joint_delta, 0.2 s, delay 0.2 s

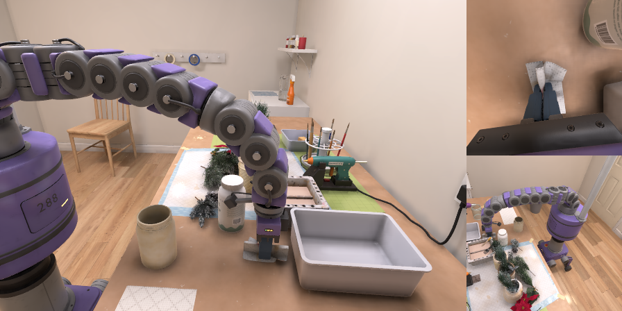R joints -14 29 12 6 -1 23 -9, 716 -41 9, 1 0 -100, 1 100 0, 7. Torso joints 81. Base. Camera 657 -511 473, -5 91 -41, 100 6 2

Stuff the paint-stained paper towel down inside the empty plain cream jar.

R497490502506487500507501 B500500500
